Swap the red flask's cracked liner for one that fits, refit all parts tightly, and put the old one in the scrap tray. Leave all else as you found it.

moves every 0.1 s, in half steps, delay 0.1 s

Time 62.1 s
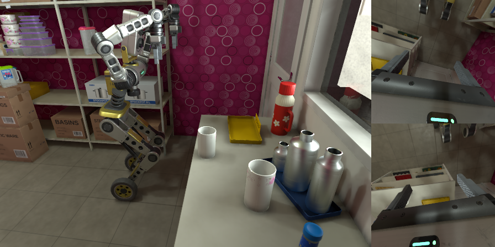C526 R462555555500600500506500600110e401529529 L481548632500600500506500600110e440518685

hold
B500500498
B500500492
B500500483
B500500474
L499500498 B500500466
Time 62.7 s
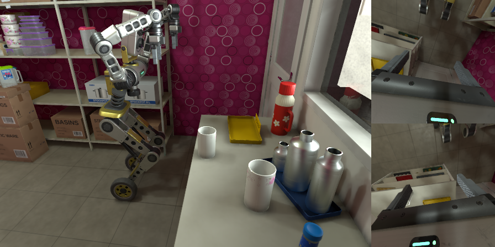C526 R459555552500600500511500599110e396529529 L481548628500600500510500599110e442518683

R499500498 B500500459
B500500451
B500500444
R498500501 B500500438
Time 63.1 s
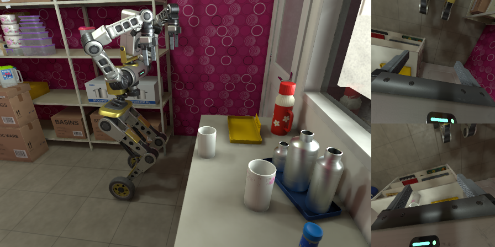C526 R449555545500600500522500598110e382529529 L480548617500600500522500598110e449518675

B500500433
B500500428
L499500498 B500500424
R499500498 B500500421
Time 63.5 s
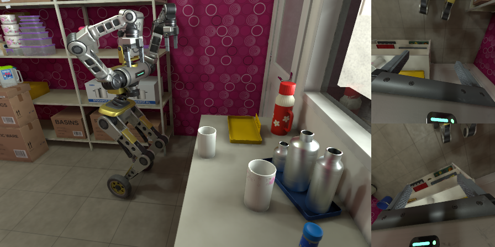C526 R427555535500600500544500590110e360529535 L475548598500600500544500590110e457518663

B500500418
B500500416
B500500416
B500500416
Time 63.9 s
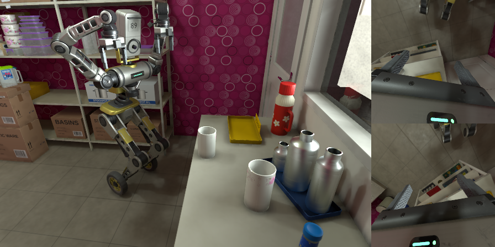C526 R406555530501600500562500578110e338529546 L466548582500600500562500578110e463518647

B500500417
B500500419
B500500423
B500500426
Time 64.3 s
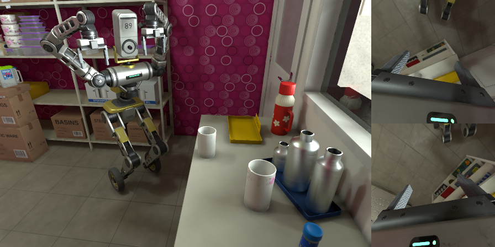C526 R381555531501600500580500561110e319529563 L452548566500600500579500561110e465518630

B500500431
B500500436
B500500442
B500500448
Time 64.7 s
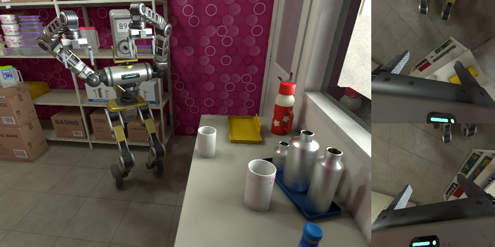C526 R361555536501600500590500543110e308529579 L438548556500600500590500544110e464518617

B500500455
R502500499 L503500501 B500500463
B500500471
B500500479
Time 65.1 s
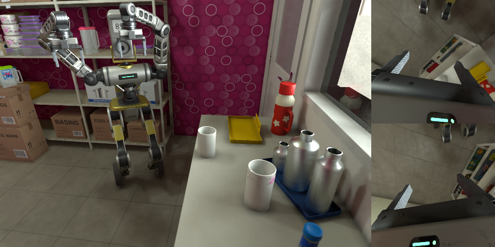C526 R349555541500600500595500531110e302529589 L428548552500600500595500531110e462518609

B500500488
R502500499 B501500496
B505500500
L502500499 B513500500
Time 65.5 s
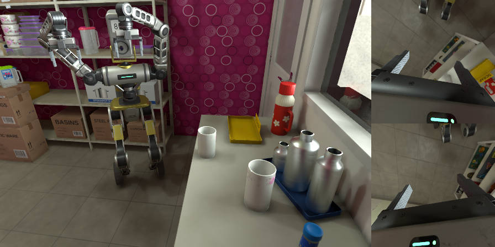C526 R347555542500600500596500529110e302529590 L426548551500600500596500529110e462518607

B522500500
B530500500
B538500500
B545500500
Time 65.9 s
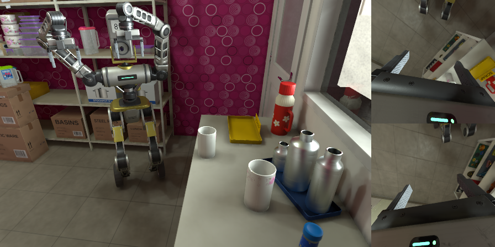C526 R350555532500600500596500529110e305529579 L429548541500600500596500529110e465518596

B551500500
B557500500
B562500500
B565500500
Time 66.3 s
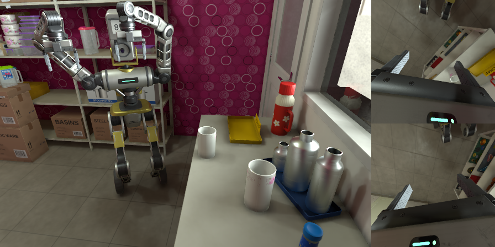C526 R357555511500600500596500529110e312529556 L436548519500600500596500529110e472518573

B568500500
B571500500
B572500500
B572500500
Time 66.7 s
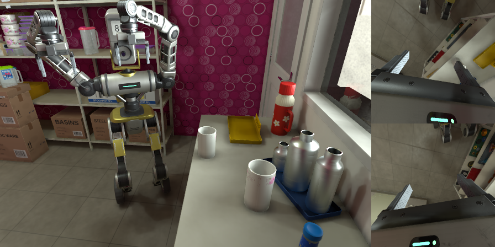C526 R367555479500600500596500529110e321529527 L445548487500600500596500529110e481518544

B571500500
B569500500
B566500500
B562500500
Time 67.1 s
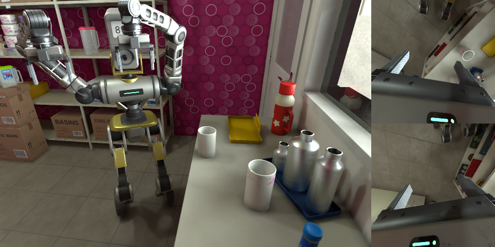C526 R374555453500600500596500529110e330529499 L453548462500600500596500529110e490518516

B558500500
B552500500
B546500500
B539500500
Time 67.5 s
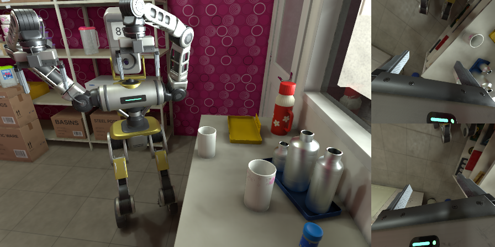C526 R381556430500600500596500529110e336529477 L460548439500600500596500529110e496518494

B531500500
B523500500
B515500500
B507500500
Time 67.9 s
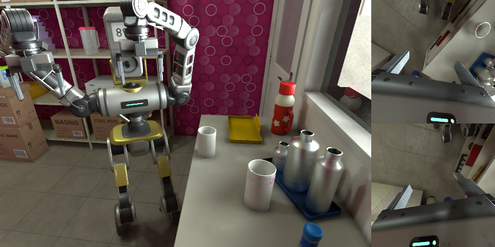C526 R385556418500600500596500529110e340529467 L464548427500600500596500529110e500518484

B502500503
B500500510
B500500518
B500500527
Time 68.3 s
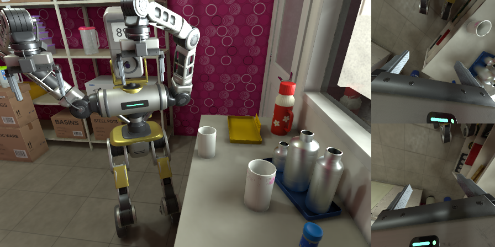C526 R387555417500600500595500531110e341529464 L465548427500600500595500531110e500518485

B500500535
B500500543
R502500499 B500500550
B501500556
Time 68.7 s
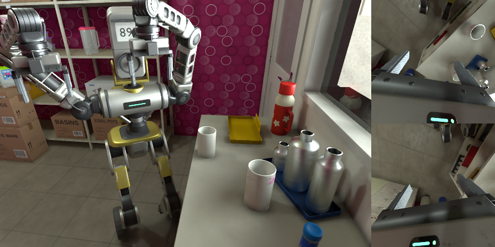C526 R397555412500600500591500541110e347529453 L474548431500600500591500541110e502518494

L503500501 B501500562
B500500568
B499500573
R501500502 B500500576
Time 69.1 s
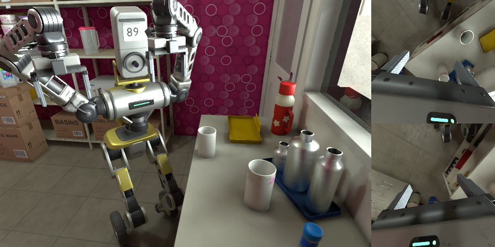C526 R418555406500600500580500560110e359528437 L490548442500600500580500560110e504518508

B500500579
B500500582
B500500584
B500500585
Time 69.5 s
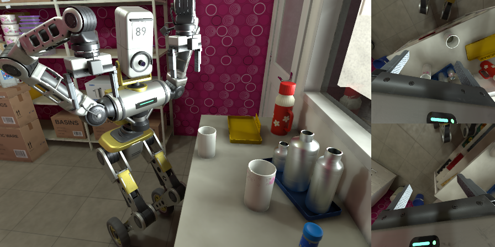C526 R443555406500600500563500577110e378528421 L504548457500600500563500577110e501518524

B500500584
B500500583
B500500581
B500500578
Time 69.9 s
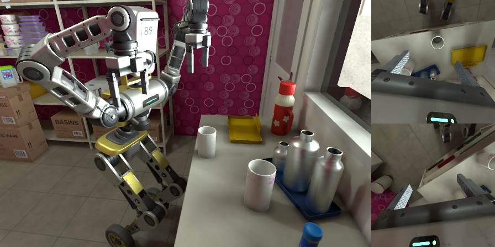C526 R467556411500600500542500591110e401528410 L514548476500600500542500591110e495518540

B500500575
B500500571
B500500566
B500500559
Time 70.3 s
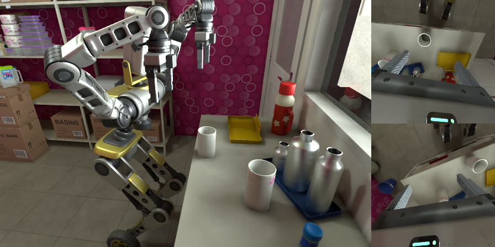C526 R485555419500600500525500597110e422528405 L518548491500600500524500597110e486518553

B500500553
B500500546
L499500498 B500500539
B500500531
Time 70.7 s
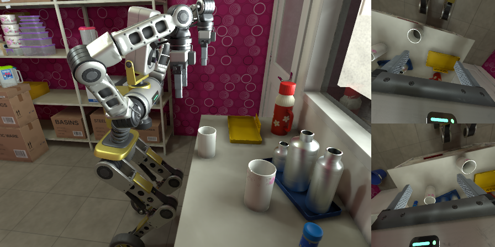C526 R498555429500600500508500600110e436528404 L519548505500600500508500600110e479518559

R499500498 B500500523
B500500515
R497500499
hold
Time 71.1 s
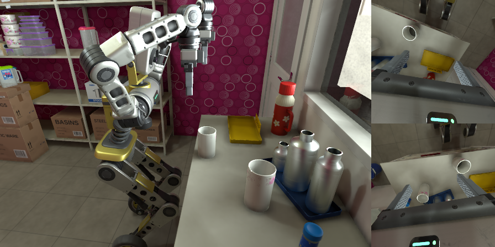C526 R502555432500600500503500600110e441529404 L519548509500600500503500600110e476518562

L499500498
hold
hold
hold
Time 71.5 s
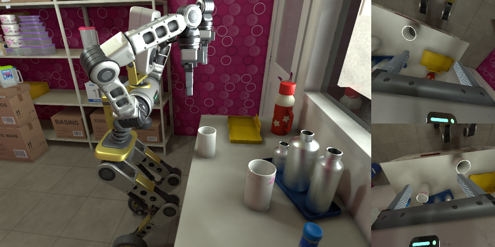C526 R502556432500600500504500600110e441529404 L519548509500600500503500600110e476518561

R514508492500524500500e514506492 L515506511498476486500e499500522
R532518484500552500500e521502498 L531512522495450474500e497500545
R550528479500578500500e527498502 L543516530490434465500e500504561
R557532476498596501500e532498504 L548518532485428461500e504510566
